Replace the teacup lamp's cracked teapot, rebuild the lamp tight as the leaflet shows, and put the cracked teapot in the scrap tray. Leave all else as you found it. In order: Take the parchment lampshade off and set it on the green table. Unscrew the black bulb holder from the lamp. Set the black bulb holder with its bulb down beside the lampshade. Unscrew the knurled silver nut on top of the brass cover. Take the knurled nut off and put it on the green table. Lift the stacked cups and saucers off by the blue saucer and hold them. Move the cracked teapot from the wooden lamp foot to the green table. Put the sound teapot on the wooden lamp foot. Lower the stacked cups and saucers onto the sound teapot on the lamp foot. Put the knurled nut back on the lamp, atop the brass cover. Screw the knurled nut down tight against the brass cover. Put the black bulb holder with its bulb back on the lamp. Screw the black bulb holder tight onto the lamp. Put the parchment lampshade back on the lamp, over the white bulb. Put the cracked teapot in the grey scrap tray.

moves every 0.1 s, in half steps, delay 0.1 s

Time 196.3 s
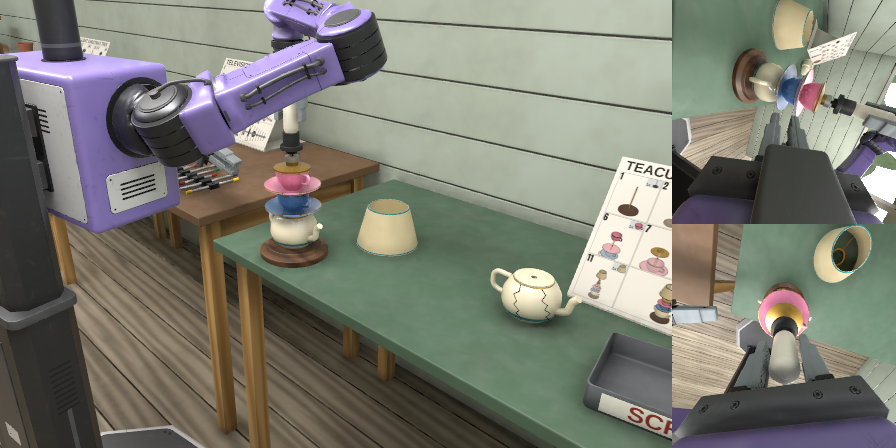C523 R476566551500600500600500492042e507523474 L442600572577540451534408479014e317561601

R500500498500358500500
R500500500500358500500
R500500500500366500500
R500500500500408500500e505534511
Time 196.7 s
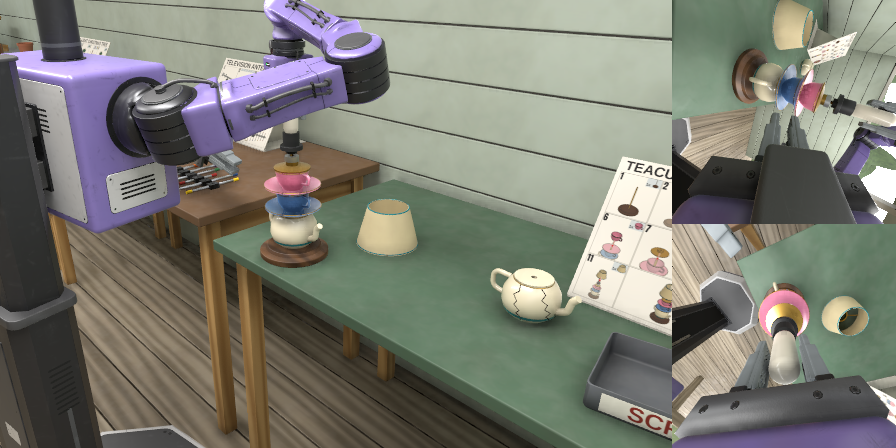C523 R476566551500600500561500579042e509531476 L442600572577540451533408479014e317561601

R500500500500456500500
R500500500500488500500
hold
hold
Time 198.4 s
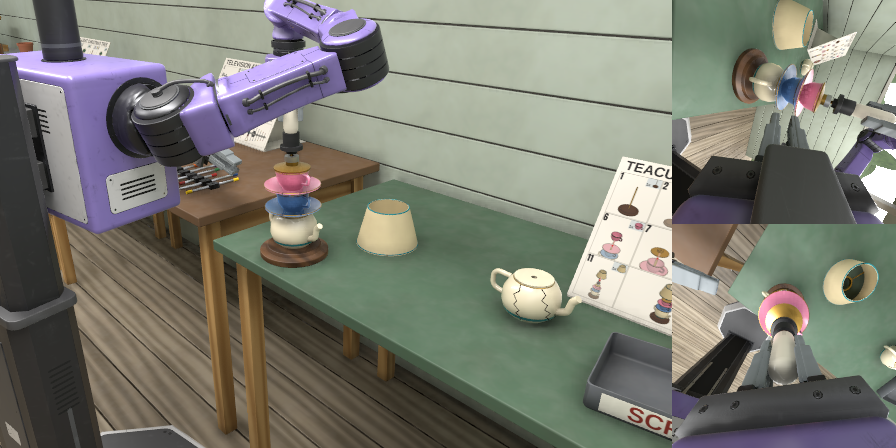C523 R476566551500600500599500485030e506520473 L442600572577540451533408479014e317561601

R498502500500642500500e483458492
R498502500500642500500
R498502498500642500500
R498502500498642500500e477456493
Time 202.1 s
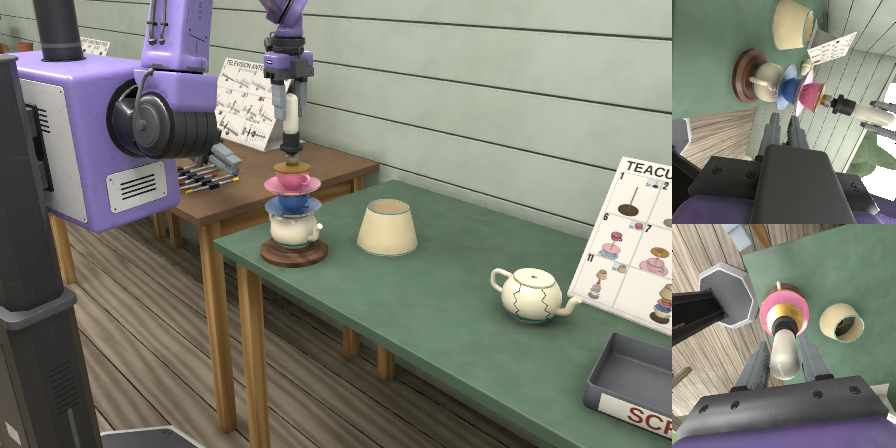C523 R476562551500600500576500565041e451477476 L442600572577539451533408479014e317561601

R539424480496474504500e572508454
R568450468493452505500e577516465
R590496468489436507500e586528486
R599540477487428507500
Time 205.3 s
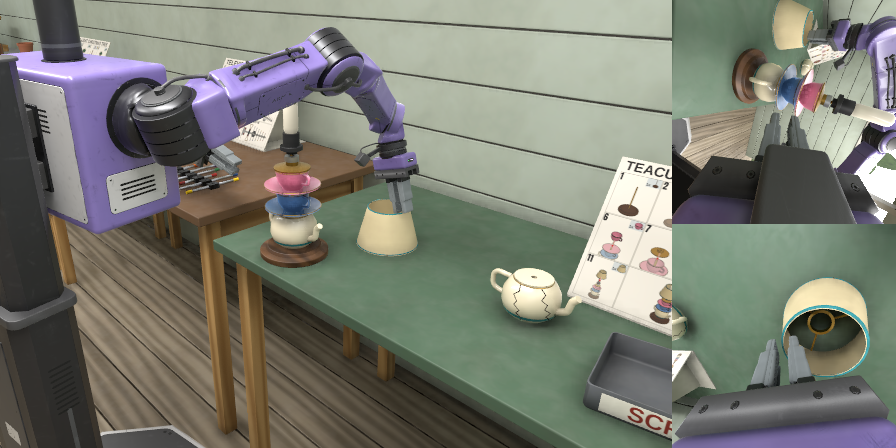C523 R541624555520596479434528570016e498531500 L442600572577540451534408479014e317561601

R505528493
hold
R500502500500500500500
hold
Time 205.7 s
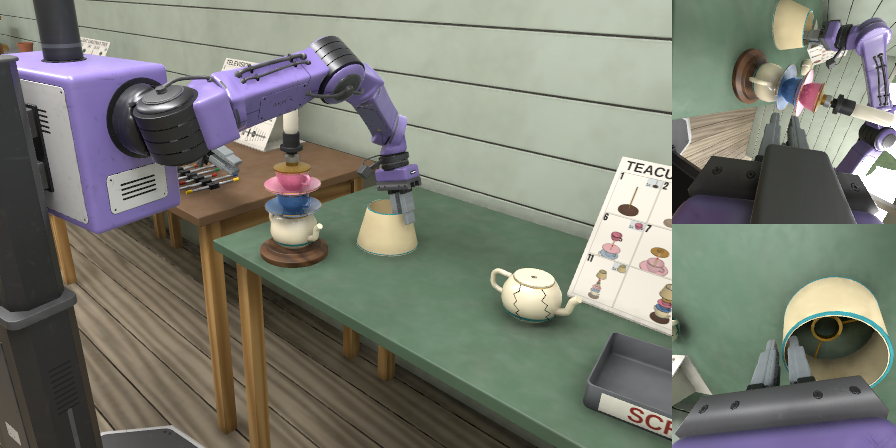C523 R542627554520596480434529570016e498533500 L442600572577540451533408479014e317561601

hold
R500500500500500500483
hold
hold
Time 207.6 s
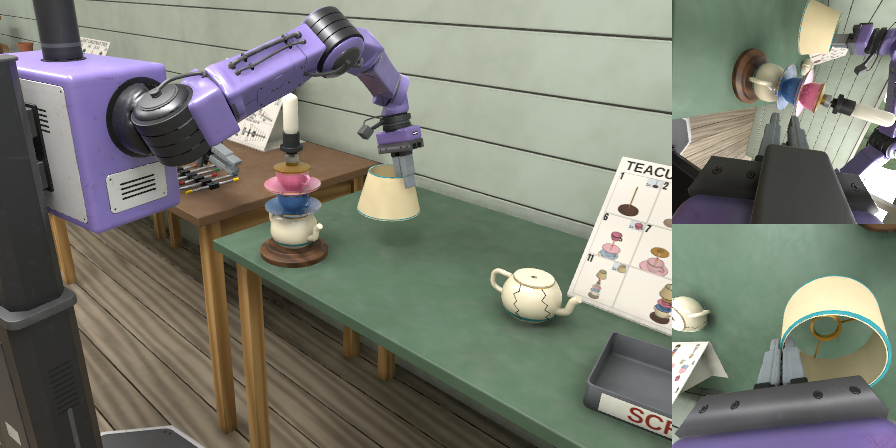C523 R542605554520596479434529569006e498521495 L442600572577540451533408479014e317561601

hold
hold
R500482500
R500462500
R498430500
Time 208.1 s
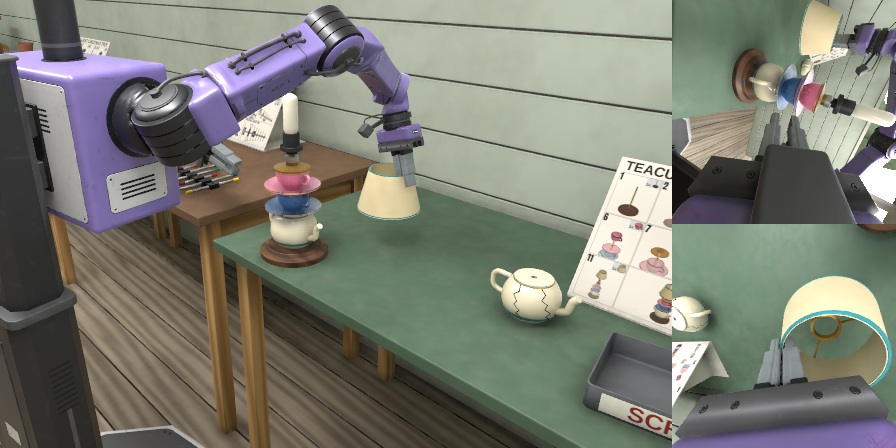C523 R542602554520596479434529569006e497519495 L442600572577540451534408479014e317561601

R496404500500498500500e492464481
R492384499500496500500e489456477
R486378498500492500500e485452476
R478378497500490500500e480448478
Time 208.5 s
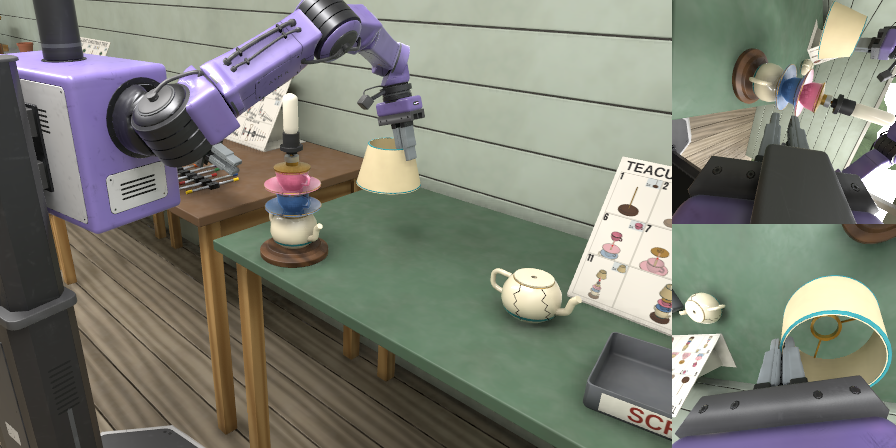C523 R540581554521596481432528567006e495511491 L442600572577540451533408479014e317561601

R470378498498486502500e477450477
R466378498498484502500e475452477
R464378498498482500500e472454479
R462380498500482500500e470456478
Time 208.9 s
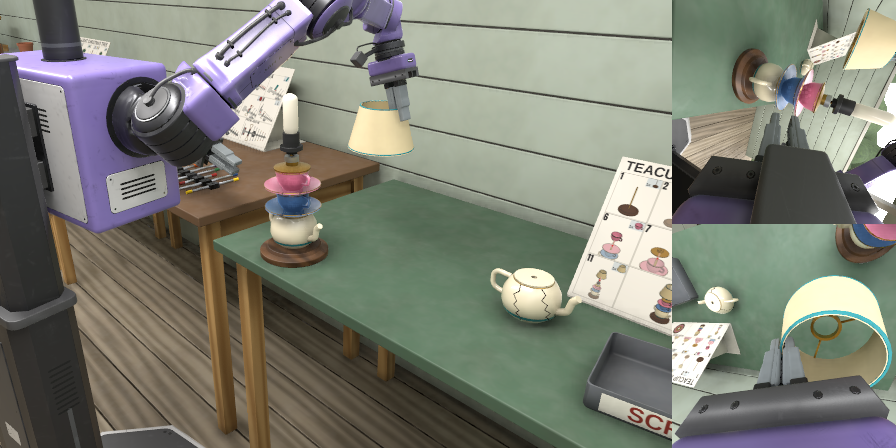C523 R535561554522596482426529561006e491502486 L442600572577540451533408479014e317561601

R456382497500480500500e470458480
R446388498500474500500e468458478
R434396496498468500500e469458472
R416410496498460500500e470460464
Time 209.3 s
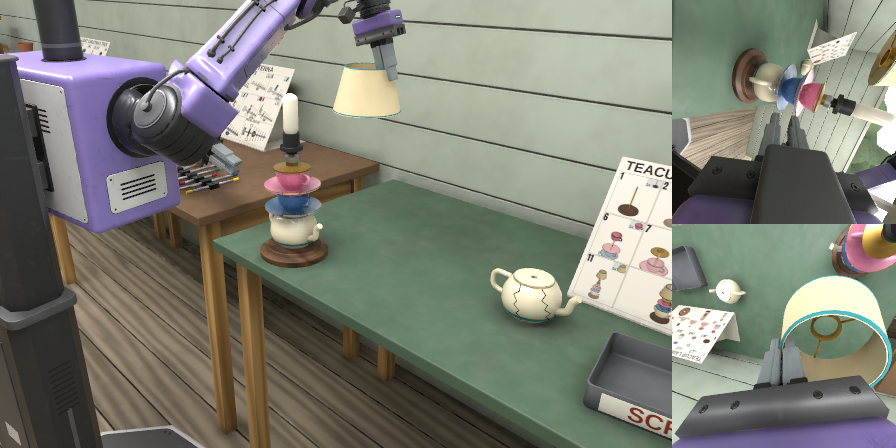C523 R526541553525596486418529549006e485495482 L442600572577540451533408479014e317561601

R402426495500452502500
R390450495500446502500
R382466494500442502500
R380480494500444500500
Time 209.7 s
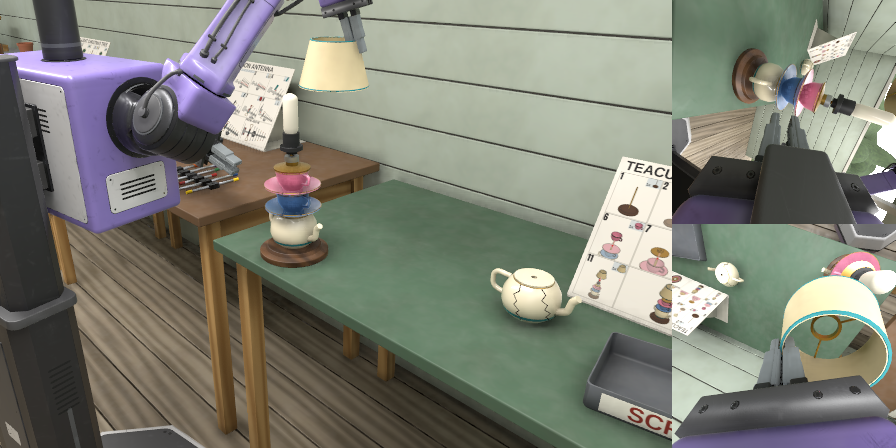C523 R507530553528596494407529521006e481489473 L442600572577540451533408479014e317561601

R388486495500448502500e494490463
R418502496498460502500e503498476
R450516498498476502500e509504489
R478518501500488502500e507504495
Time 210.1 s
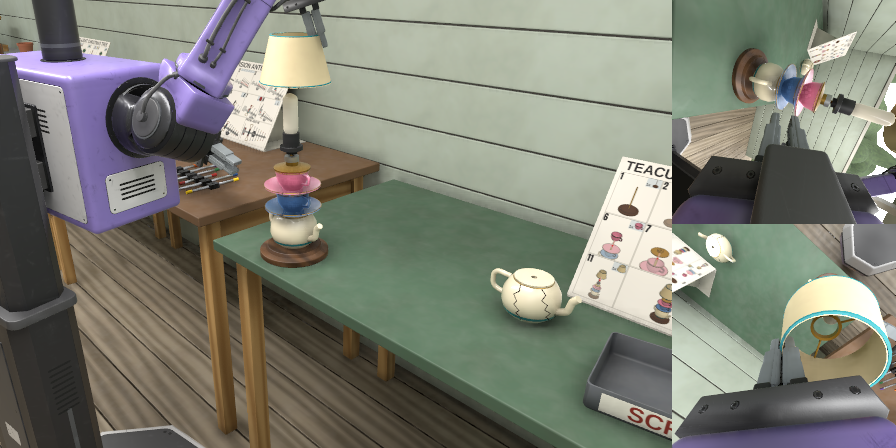C523 R491530552529596502404529495006e481487468 L442599572577539451533408479014e317561601

hold
hold
R498500500500500500500
hold
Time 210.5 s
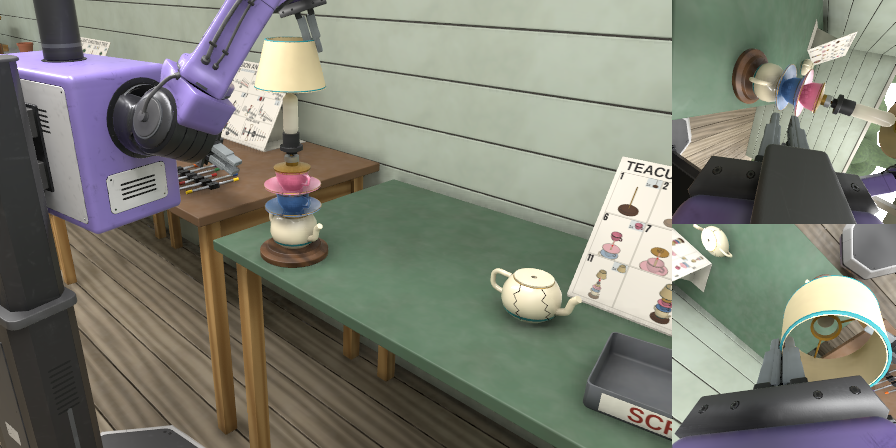C523 R490531552529596502404529494006e481488468 L442600572577540451533408479014e317561601

R500502500
R500514500
R498528498500500498500
R498546498
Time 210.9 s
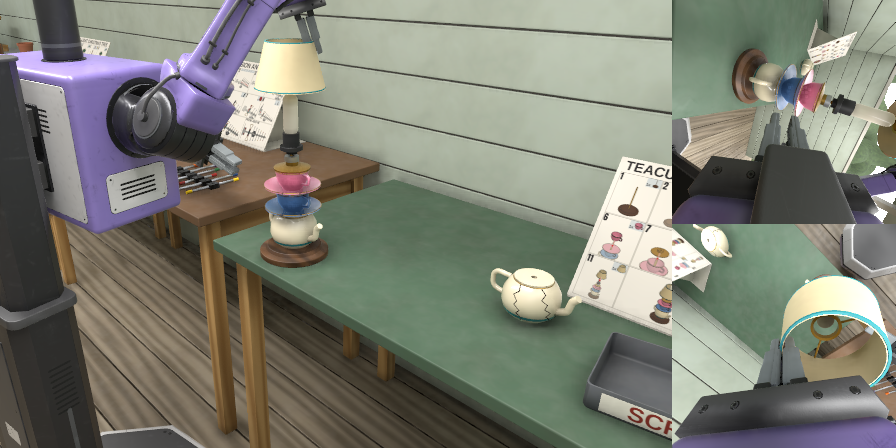C523 R490533552529596502405529494006e482488468 L442600572577540451533408479014e317561601

R498560498
R500568500e524518503
R500572500e526520505
R500570500e523520507
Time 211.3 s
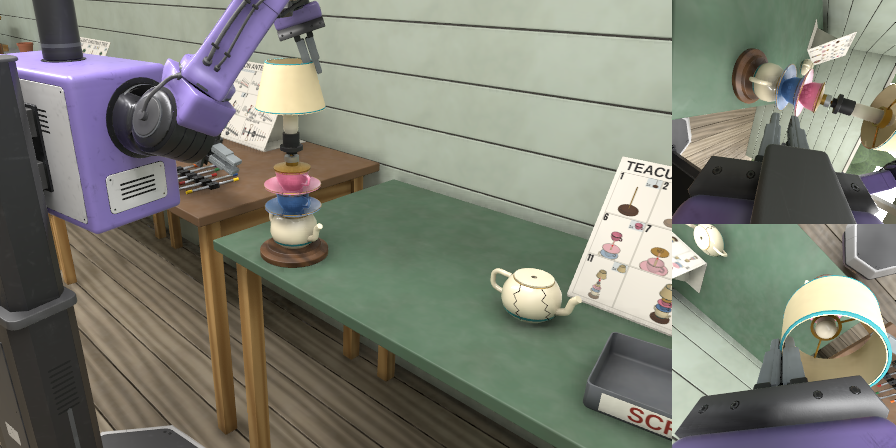C523 R490545552530595502405530494006e485491468 L442600572577540451533408479014e317561601

R500566500e519518506
R498552500
R498538500
R498520498
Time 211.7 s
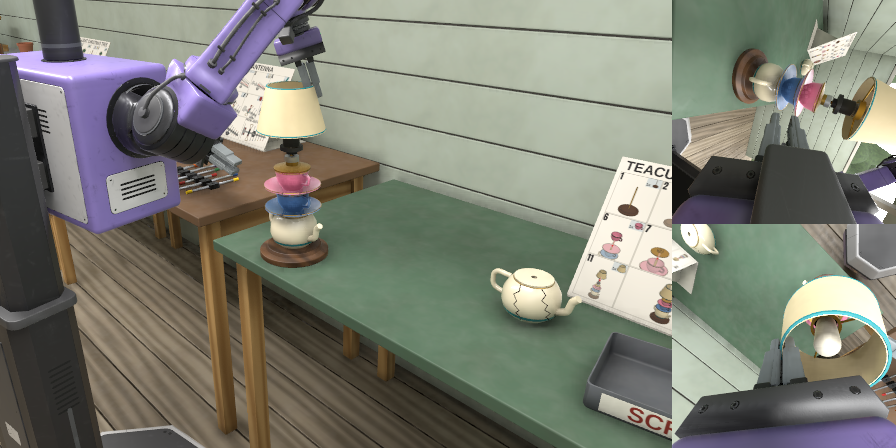C523 R490555552530595502405530494006e488493469 L442600572577540451534408479014e317561601

R500508498
hold
R500500500
hold
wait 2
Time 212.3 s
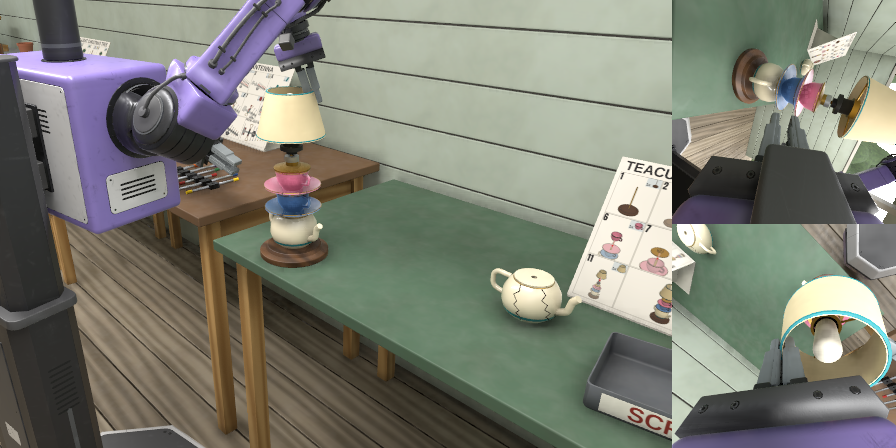C523 R490557552530595502405530494006e488493469 L442600572577540451533408479014e317561601

R500510500
R500522500
R500532500
R500532500
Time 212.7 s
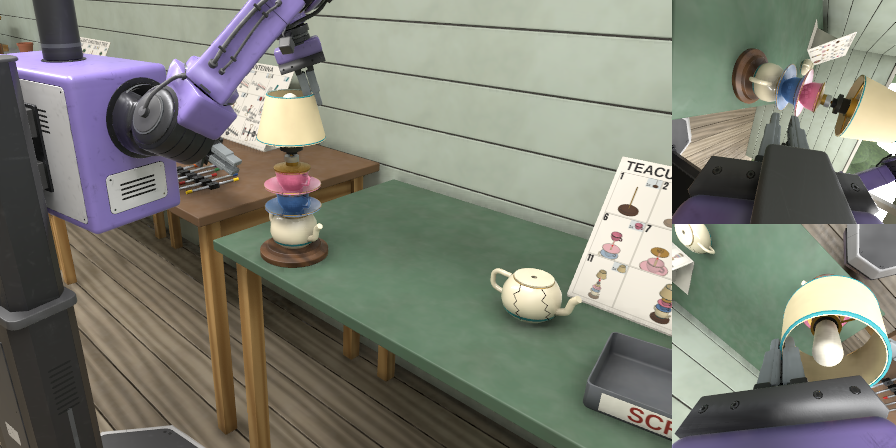C523 R490560552530595502405530494006e489494469 L442600572577540451533408479014e317561601

R500520498
R500508498
hold
hold
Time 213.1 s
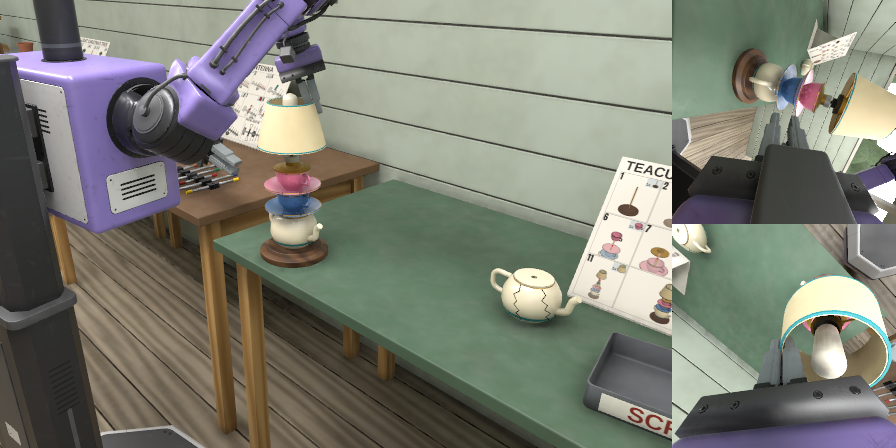C523 R490562552530595502405530494006e489495470 L442600572577540451533408479014e317561601

hold
R498502500500500500510
hold
hold
hold
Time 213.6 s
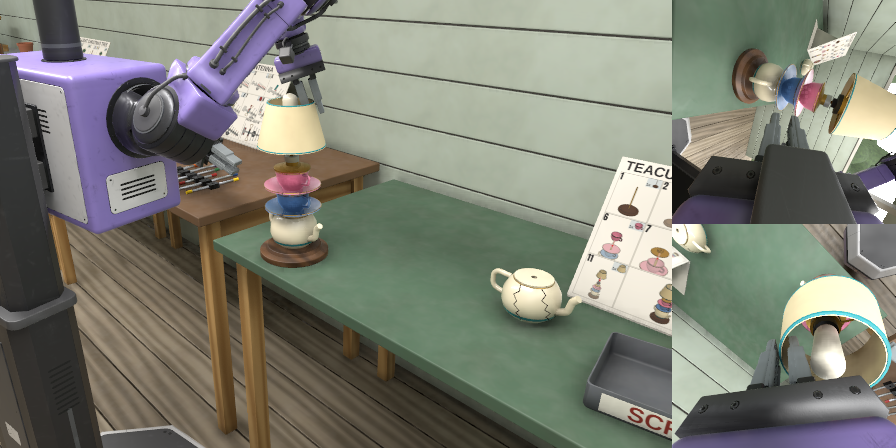C523 R490563552530595502405530494016e489495470 L442600572577540451533408479014e317561601

R500496500
R496482500
R490462499e492490497
R491440493498498500500e487486490
R502430484494496501500e488486484
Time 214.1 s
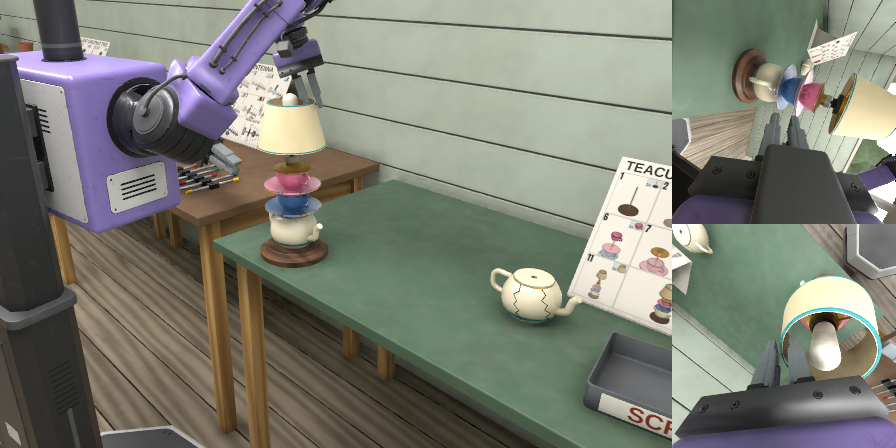C523 R489557552530595502405530494016e488493469 L442600572577540451533408479014e317561601

R538440464486490502500e501498474
R577462447477486505500e518514468
R606484434473482505500e530526467
R615498431471480505500e532530470
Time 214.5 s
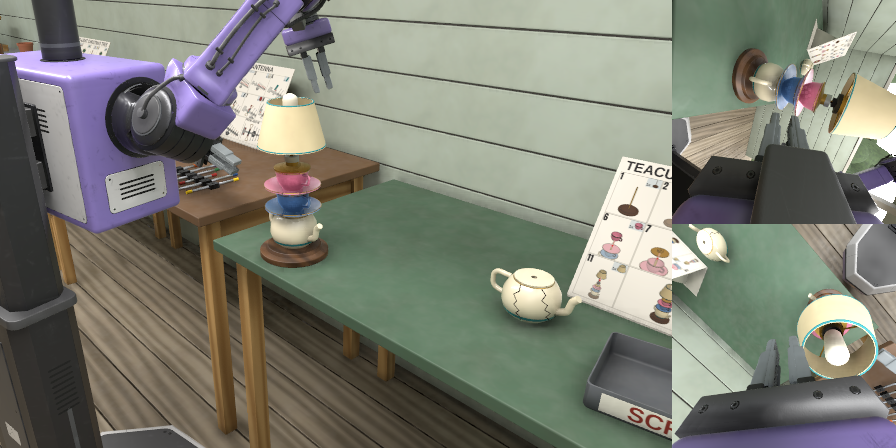C523 R499549543527596494405526483016e490495463 L442600572578539451533408479014e317561601

R613516433471480503500e533534474
R608534434471482503500e535538480
R604554438472482501500e538544482
R600568441474484499500e538548484
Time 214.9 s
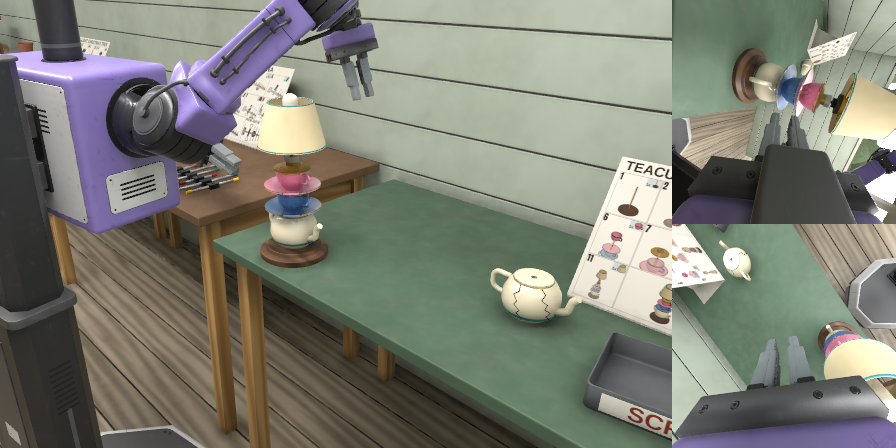C523 R519553532527595481407519468016e497501459 L442599572578539451533408479014e317561601

R593582445476484499500e538552486
R587590448478486497500e536556488
R584592450478486497500
R584592452478486497500
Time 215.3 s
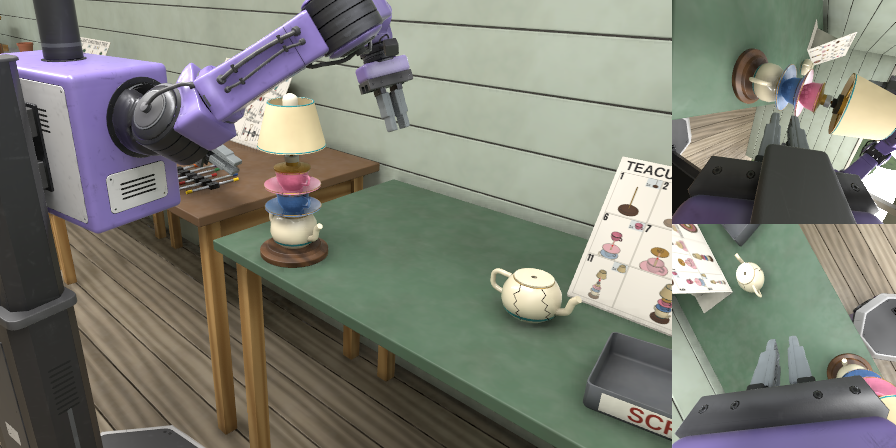C523 R535568522529591470411514457016e503511456 L442600572577540451534408479014e317561601

R584592452478484495500
R584594452480484496500
R584594452480484496500e523556497
R584594452480486496500e520554500
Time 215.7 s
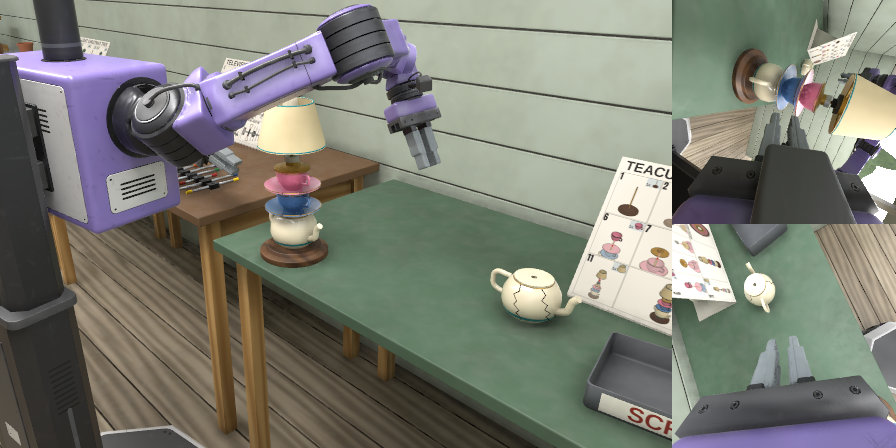C523 R550585513533586462416509447016e507520456 L442600572577540451534408479014e317561601

R584592452481486494500e519554506
R584592452481486492500e517552510
R584592452481484492500
R584592454481484492500
